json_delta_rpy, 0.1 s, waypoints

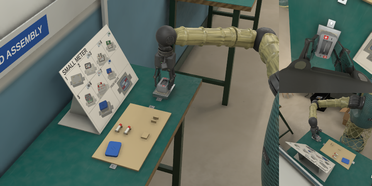R 474 -605 855, 1 0 -100, 91 -41 1, 48. Camera 613 988 1936, -1 -81 -58, -100 3 -1

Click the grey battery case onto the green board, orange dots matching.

{"arm": {"position": {"x": 0.0, "y": -0.5, "z": -5.5}, "rotation": {"roll": 0.1, "pitch": 0.0, "yaw": 0.5}, "grip": 0.33}}
